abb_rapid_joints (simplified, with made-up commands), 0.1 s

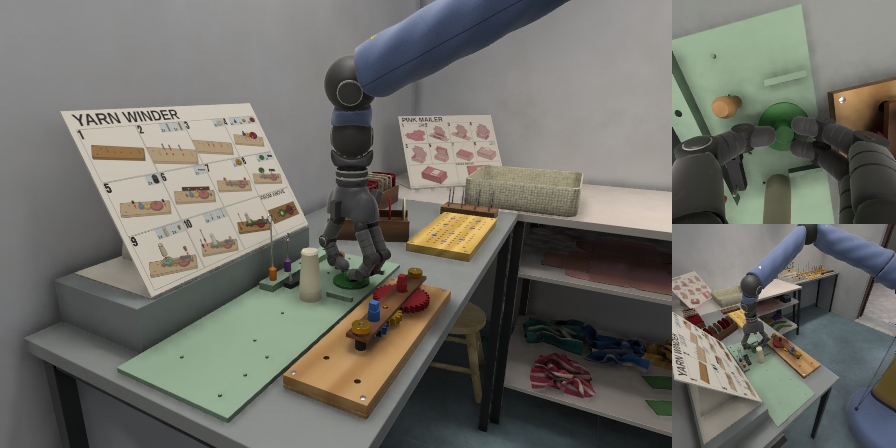R joints -27 116 1 96 -60 20 -49, 610 -766 27, -1 0 -100, -92 39 0, 16, tips 0 -21 159, 15 18 160, -15 18 160. Torso joints 568. Base. Camera 320 -13 373, 38 -88 -29, -92 -39 0
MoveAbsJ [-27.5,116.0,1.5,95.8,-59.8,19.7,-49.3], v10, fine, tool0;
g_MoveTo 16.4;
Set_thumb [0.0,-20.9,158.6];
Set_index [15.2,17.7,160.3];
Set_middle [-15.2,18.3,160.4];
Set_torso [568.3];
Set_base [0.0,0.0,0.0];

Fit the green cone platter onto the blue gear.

MoveAbsJ [-26.4,116.3,1.1,96.1,-60.4,20.1,-49.3], v50, fine, tool0;
g_MoveTo 1.4;
Set_thumb [0.0,-14.9,155.4];
Set_index [15.2,12.9,158.1];
Set_middle [-15.2,12.4,158.2];
